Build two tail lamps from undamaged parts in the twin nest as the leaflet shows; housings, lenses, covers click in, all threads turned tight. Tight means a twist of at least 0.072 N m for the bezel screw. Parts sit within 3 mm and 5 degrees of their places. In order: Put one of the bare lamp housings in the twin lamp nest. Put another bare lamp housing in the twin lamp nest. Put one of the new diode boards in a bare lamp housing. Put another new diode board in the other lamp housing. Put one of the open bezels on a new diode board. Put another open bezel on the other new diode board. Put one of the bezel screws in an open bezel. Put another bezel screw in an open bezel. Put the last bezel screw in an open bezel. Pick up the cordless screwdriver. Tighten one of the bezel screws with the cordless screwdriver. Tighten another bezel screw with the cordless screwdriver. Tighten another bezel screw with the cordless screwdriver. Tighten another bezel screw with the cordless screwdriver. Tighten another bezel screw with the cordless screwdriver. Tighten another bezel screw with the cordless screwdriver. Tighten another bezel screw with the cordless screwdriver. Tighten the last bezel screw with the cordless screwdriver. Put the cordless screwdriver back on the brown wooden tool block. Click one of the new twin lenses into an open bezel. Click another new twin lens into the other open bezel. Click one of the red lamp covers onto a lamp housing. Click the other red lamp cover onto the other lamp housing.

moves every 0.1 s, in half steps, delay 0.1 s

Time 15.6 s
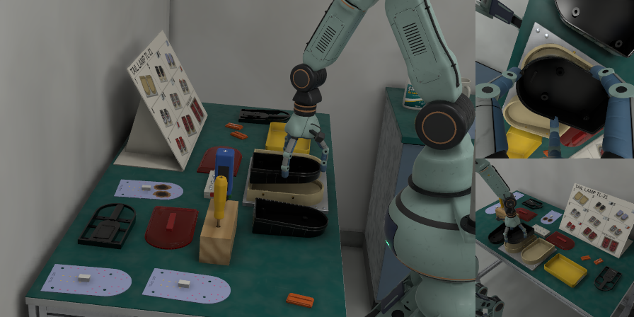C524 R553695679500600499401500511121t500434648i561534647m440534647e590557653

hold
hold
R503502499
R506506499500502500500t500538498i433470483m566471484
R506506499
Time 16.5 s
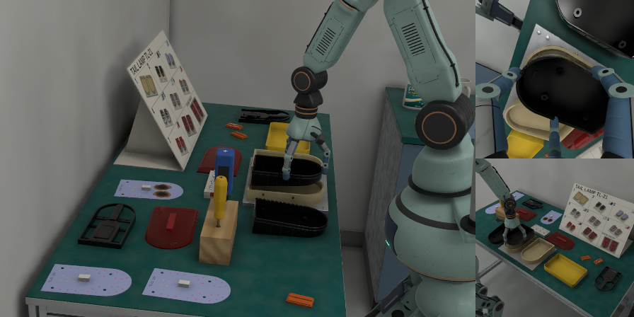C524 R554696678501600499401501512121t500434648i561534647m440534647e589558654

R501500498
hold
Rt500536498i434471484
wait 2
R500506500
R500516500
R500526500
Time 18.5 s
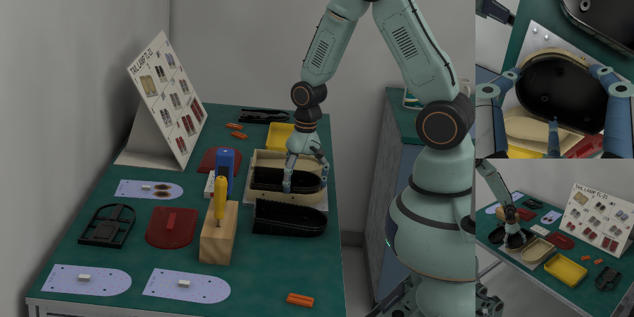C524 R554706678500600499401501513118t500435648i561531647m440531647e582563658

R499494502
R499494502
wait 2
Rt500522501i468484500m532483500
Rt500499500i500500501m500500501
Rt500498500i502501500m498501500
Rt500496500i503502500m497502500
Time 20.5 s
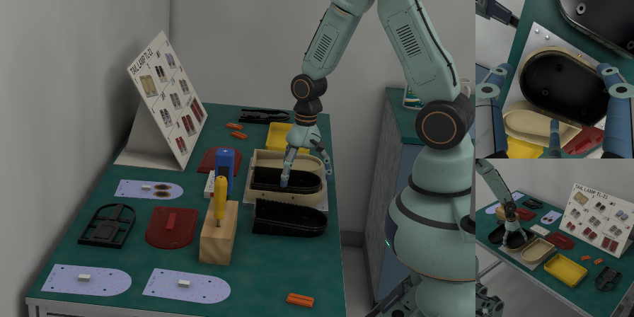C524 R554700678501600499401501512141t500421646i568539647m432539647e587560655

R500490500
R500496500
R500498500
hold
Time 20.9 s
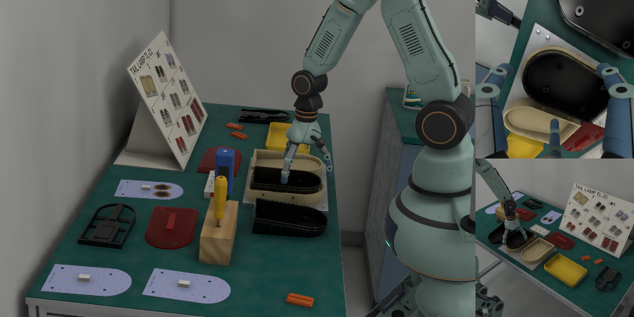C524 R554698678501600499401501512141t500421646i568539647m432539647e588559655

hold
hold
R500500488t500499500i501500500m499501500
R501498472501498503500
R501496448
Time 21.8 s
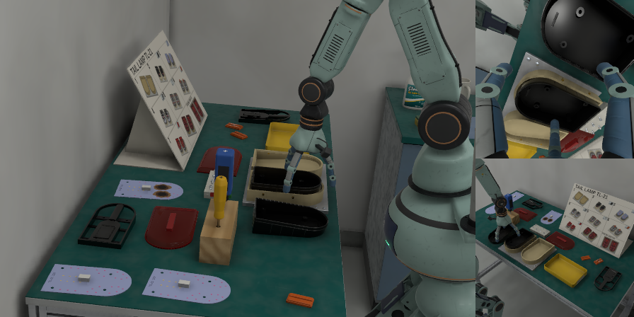C524 R554697657495600501401495509142t500420646i569539647m431540646e591555645

R500506405500496507500
R500516419498496506500
R502524439498498506500
R500524464
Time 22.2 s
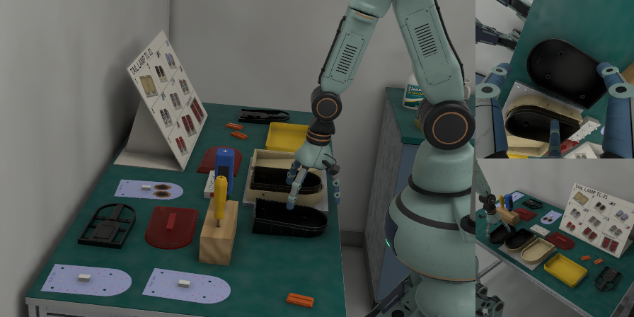C524 R555701640490599501401490507142t500420646i569539647m431540647e589556638

R499518483
R500512493
R501506498
R500504500500498500500
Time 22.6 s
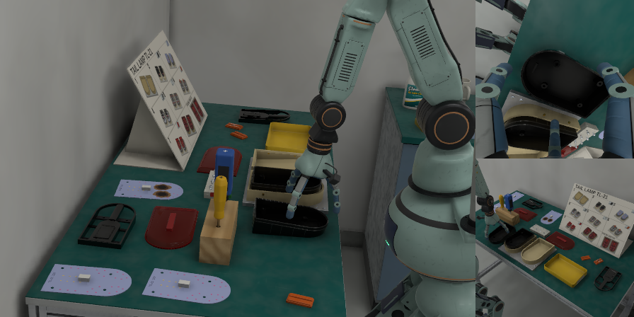C524 R554703638490599501401490507142t500420646i569539647m431540647e586557638

R500502500
hold
hold
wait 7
R500508500
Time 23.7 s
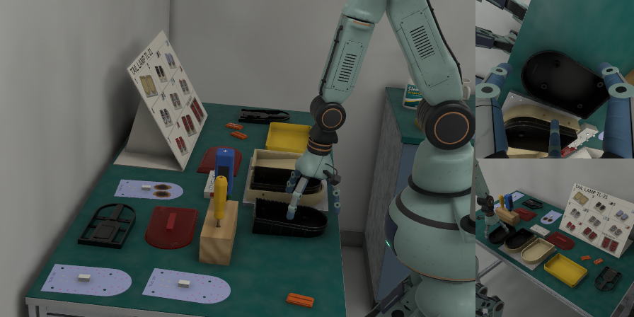C524 R554703638490599501401490506142t500420646i569539647m431540647e586558638

R500518500
R499526502
R497524501500498500500
R498514499
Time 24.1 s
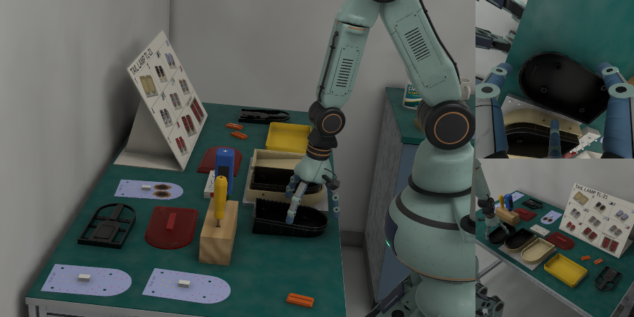C524 R554708638490599500401490505142t500420646i569539647m431540647e581561638

hold
hold
hold
R500500500500500500500
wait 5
R494500501 B498500500
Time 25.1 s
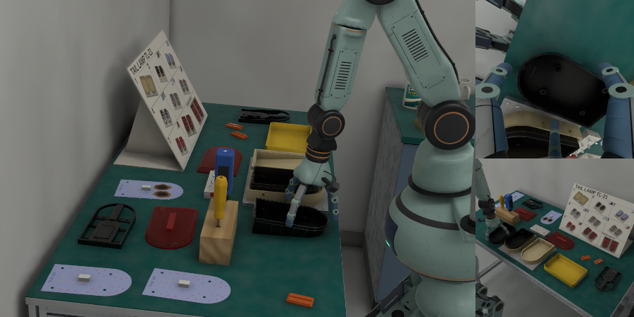C524 R554709638490599500401490505142t500420646i569539647m431540647e580561638

R488500500 B495500500
R484500499 B491499500
R480498501 B489499500
R476498504 B487499500
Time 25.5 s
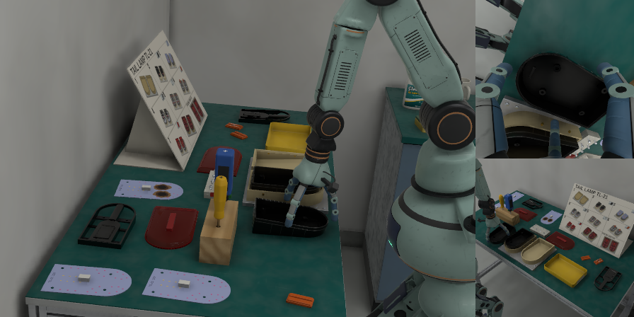C524 R554709638490599500401490505142t500420646i569539647m431540647e582562638

R473500501 B487499500
R476500501 B487499500
R480500501 B489499500
R484500502 B492500500
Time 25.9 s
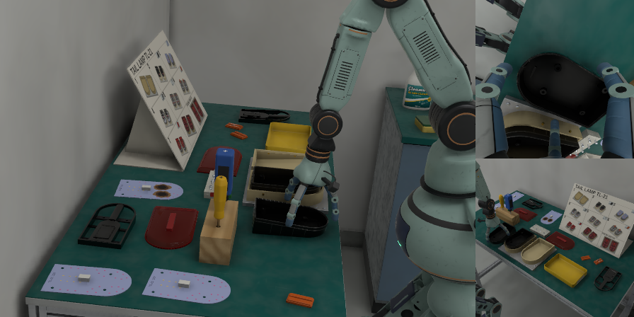C524 R555708638490599500401490505142t500420646i569539647m431540647e586563638

R487500501 B495500500
hold
hold
hold
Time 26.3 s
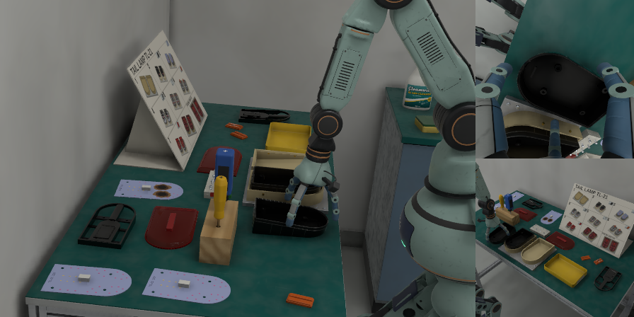C524 R554708638490599500401490505142t500420646i569539647m431540647e587563638

R498508499
R498514499
R497516501
R499516502502500501500
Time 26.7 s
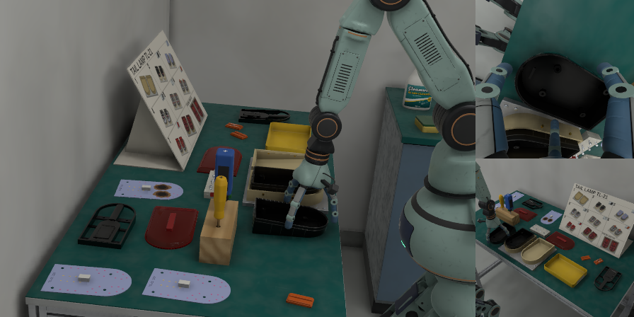C524 R554711638490599500401490505142t500420646i569539647m431540647e585565638

hold
hold
R500500500
hold
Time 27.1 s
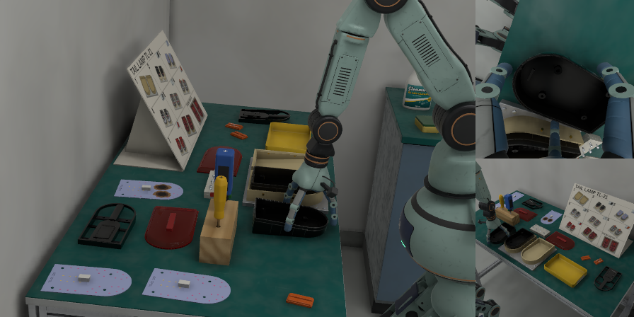C524 R554712638489599500401489505142t500420646i569539647m431540647e584566638

hold
Rt500506500i495498500m505497500
Rt500513500i490494500m511494500
Ri490495500m510494500
Rm510494500
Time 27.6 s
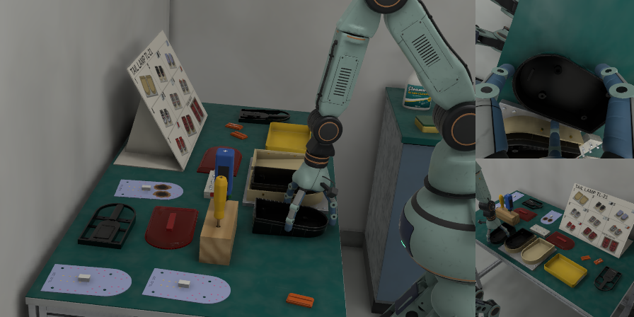C524 R554712638489599500401489505129t500428646i563536647m438536647e584566638

Rt500504503i489494503m511494503
Rt500522504i465480502m535480502
Rt500541500i443468492m555469492
Rt500547497i438466487m561467486
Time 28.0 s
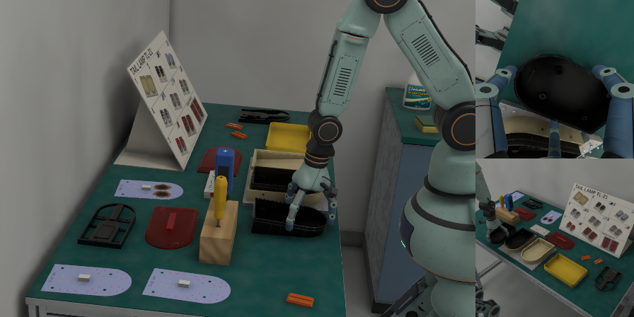C524 R554712638490599500401490505124t500430648i562534647m439533647e584566638

R500500500
R500490500
R499474502
R500450507i438467486
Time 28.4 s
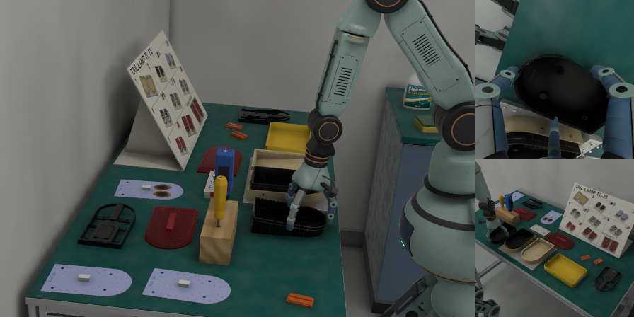C524 R554711638490599501401490505122t500432648i561534647m440533647e586564638

R501430517
R503426540499502497500
R503428564
R503442583499502497500m561469485
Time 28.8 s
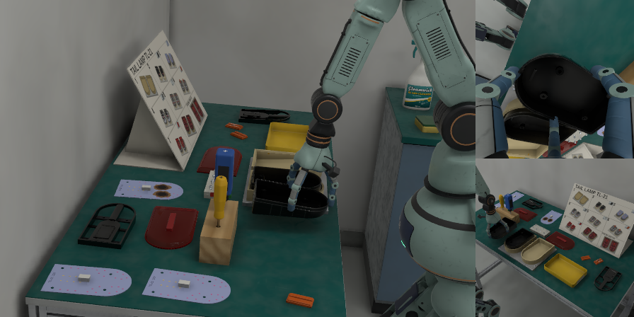C524 R554696645490600500401490506122t500432648i561534647m440533647e601555640

R502456592501502496500
R502468599501502496500
R503478602501502496500
R505484606501502496500
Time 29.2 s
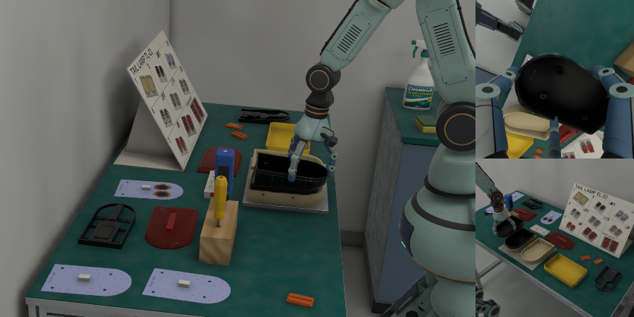C524 R555687665493600499401493507122t500432648i561534647m440533647e606554646

R505488606503502495500
R504490603503502495500t500544496m562470485
R503492605501502496500
R505498606501504496500
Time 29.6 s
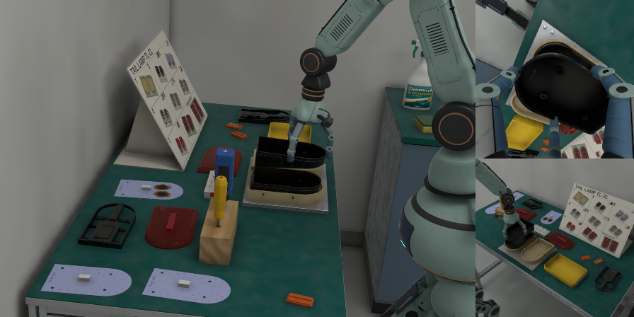C524 R556684687496600499400496508122t500432648i561534647m440534647e603556654

R505504606503502495500
R505514601503502495500t500543496i437468486
R504524593
R503538569501502498500
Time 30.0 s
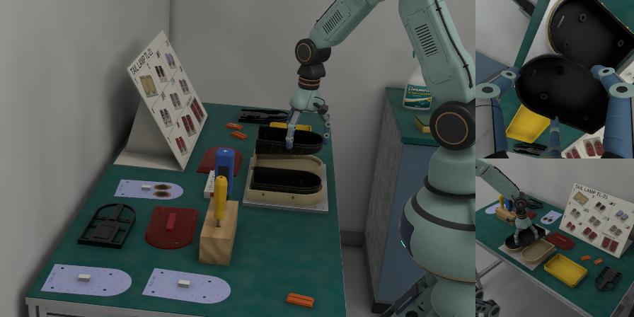C524 R557686709499600499401499510122t500433648i561534647m440534647e598562666

R503544543
R501538520
R498524506503500499500
R500512500i436468486m563469485
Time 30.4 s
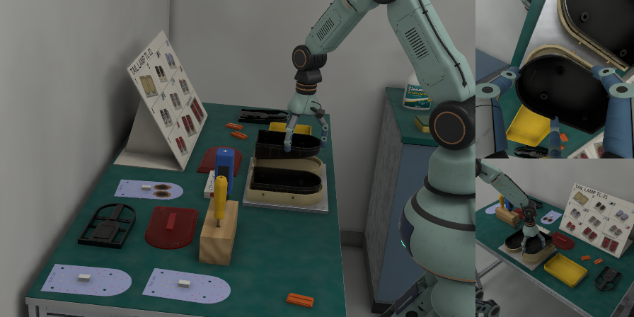C524 R557694717500600499401500511122t500433648i561534647m440534647e595567672

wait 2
R500500500
hold
Rt500542497i435469485
hold
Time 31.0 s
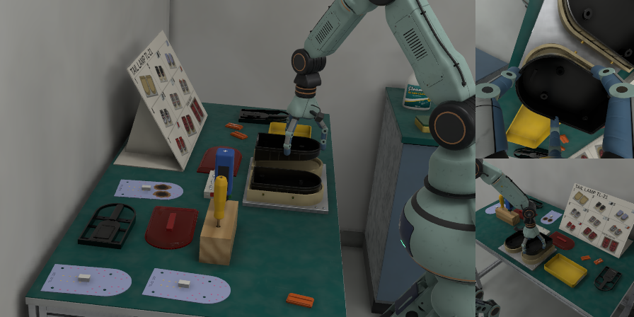C524 R557695717500600500401500511122t500433648i561535647m440534647e594568672

hold
R503504499
R504510498498500499500
R504516498
R502520501
R500528500t500541497i434469485m564470485
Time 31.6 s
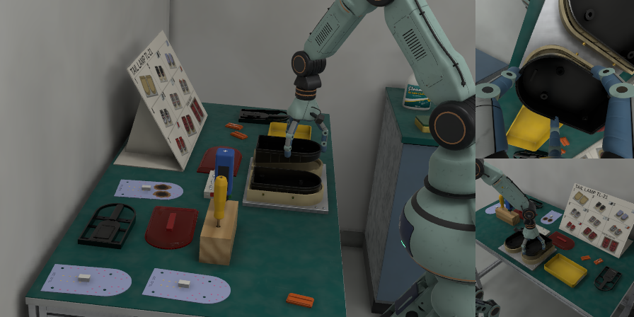C524 R558698717501600499401501511122t500433648i561535647m440534647e593569674

R500534500
R500536500
R500534500
R500526500
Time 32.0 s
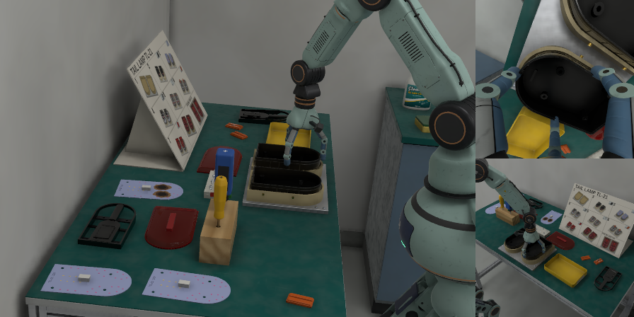C524 R558705717501600499401501511122t500433648i561535647m440535647e590573677

R500524500t500544496i439466487m560466486
R500524500498500499500
hold
hold
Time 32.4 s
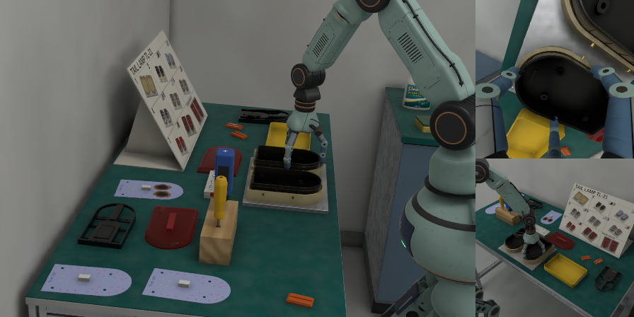C524 R558706717501600499401501510120t500434648i562533647m440532647e590573677

R498514499
R498508499
R498500499
R498496499
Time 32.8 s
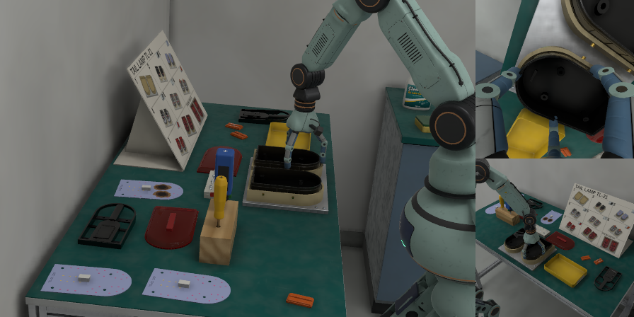C524 R558705717501600499401501510120t500434648i562533647m440532647e590573677

R498496499
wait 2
Rt500522501i468483501m532483500
Rt500501500i500500501m500500501
Rt500498500i502501500m498501500
Rt500496500i503502500m497502500
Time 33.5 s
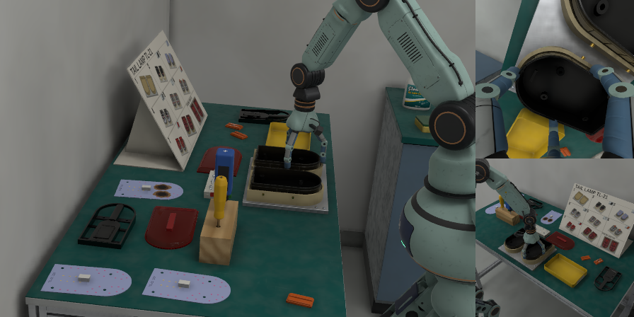C524 R558705717501600499401501510125t500431648i563534648m438532648e590573677

Rt500489500i507505500m494505500
R500498500t500489498i508507499m493507499
Rt500493498i503504499m496505499
Rt500499499i498501499m500502499
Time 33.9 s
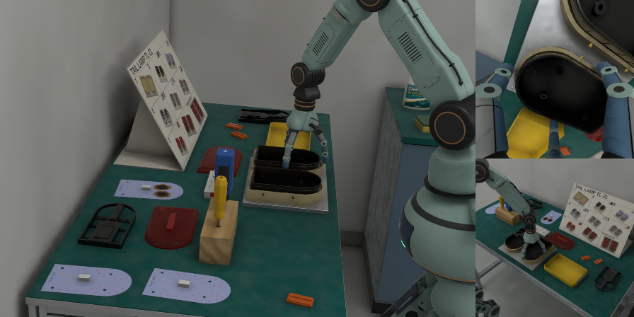C524 R558705717501600499401501510142t500420647i571540647m431538647e590573677

hold
Ri499500500
R500498500
R500490500
R500482500
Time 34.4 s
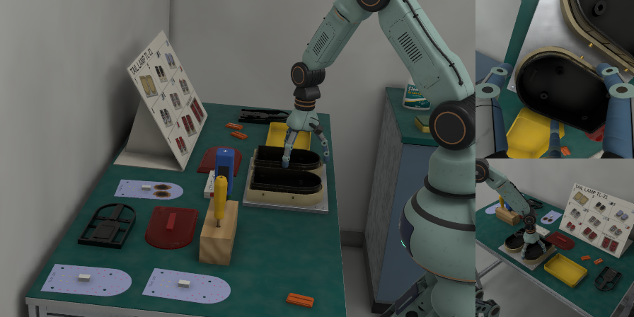C524 R558704717501600499401501510141t500421647i568539647m432539646e591572676

R500474500
R500474500
R500482500
R502490501
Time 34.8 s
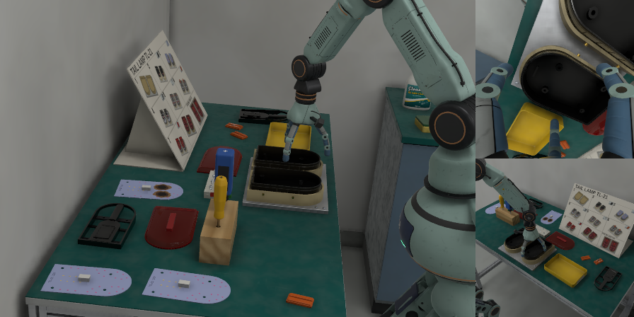C524 R558699717501600499401501510141t500421647i568539647m432539646e593570674

hold
hold
hold
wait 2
R496500488t500512500i490494500m511494500
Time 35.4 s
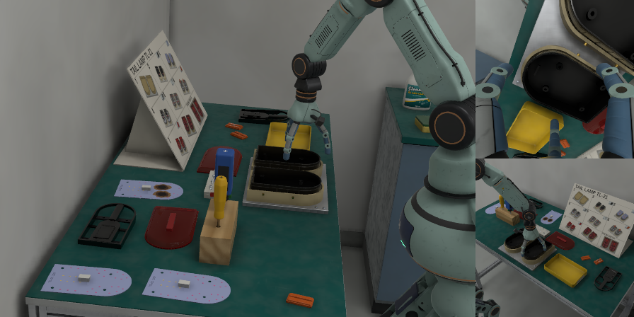C524 R558698717501600499401501510141t500421647i568539647m432539646e593569674

R493500471
R490498446t500511500i491495500m510494500
R487498425500502500500t500506500i491495500m510494500
R484498408t500505500i491495500m510494500
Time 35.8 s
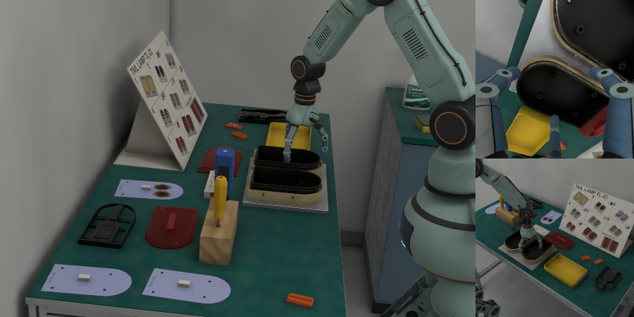C524 R556698706501600499401501511114t500434647i557533647m444532647e593567668

R481498397t500504500i491495500m510494500
R481498394t500506500i491495500m510494500
R481500394t500507500i491495500m511494500
R481500397500502500500t500509500i490494500m511494500
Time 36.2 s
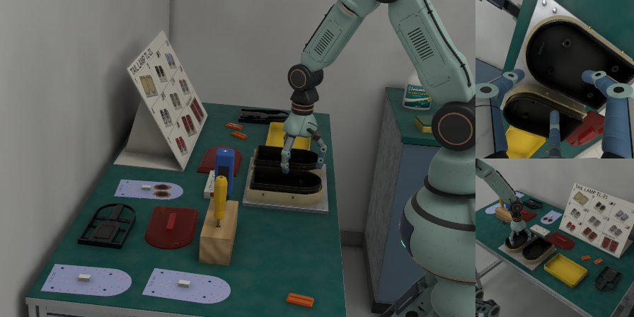C524 R552698684501600500401501511092t500441647i546527647m457524647e592563657

R482498395t500509500i490494500m511494500
R481498394497502501500t500509500i490494500m511494500
R479498393t500508500i490494500m511494500
R481498394t500511500i489494500m511494500
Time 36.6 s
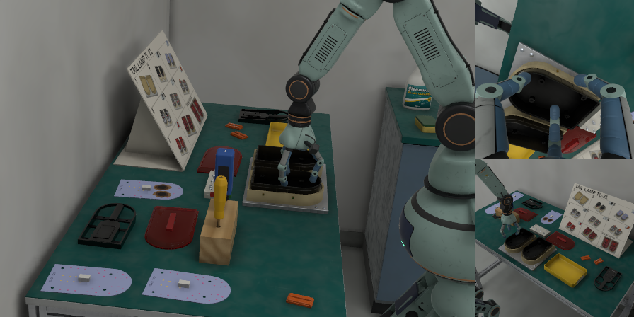C524 R548697661501600500401501513066t500452647i534520647m470517647e592561647

R481498397t500512500i489494500m505497500
R480498396t500512500i495497500m505497500
R478498395499502502500t500513500i494497500
R478498395t500504499i494496498m506497498
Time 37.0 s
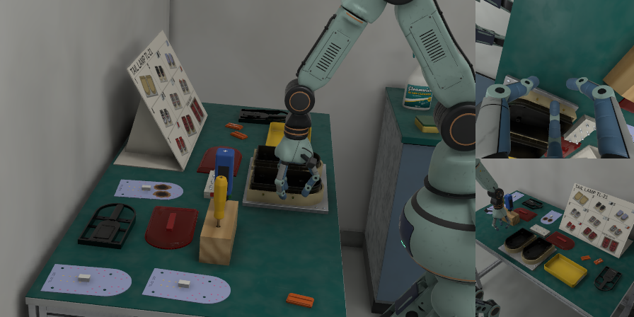C524 R543697638500600500401500513044t500466647i525515647m476514647e590561637

R478498395498502499500t500516494i477486489m521488490
R476498394t500506498i494496497m505497498
R474500394t500517494i484491491m516491491
R471500398t500497503i511507505m488507505
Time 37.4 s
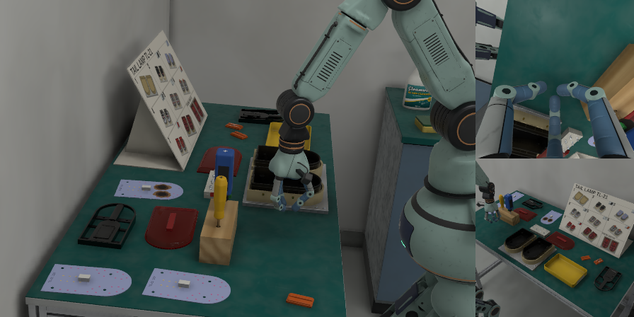C524 R538697615501600501401501514016t500478644i512506642m488507642e587563627

R470498399497502501500m489506505
R467498397
R464498398
R459498402
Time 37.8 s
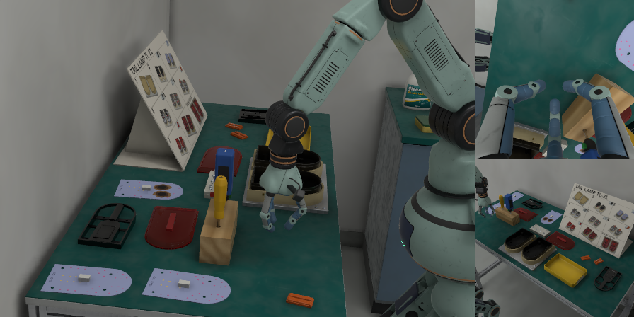C524 R531696593501600500401501515034t500474646i521512646m478512647e583568617

R455498404
R448498408499502502500
R440498416
R427500429
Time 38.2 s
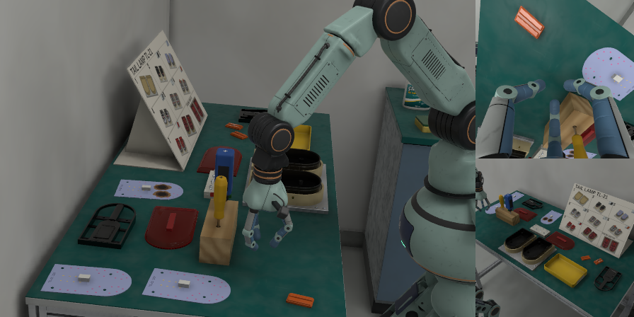C524 R520696573501600500401500516035t500474647i522513646m478513647e577577607

R413500443
R403502470500500500500
R397506493
R397516504
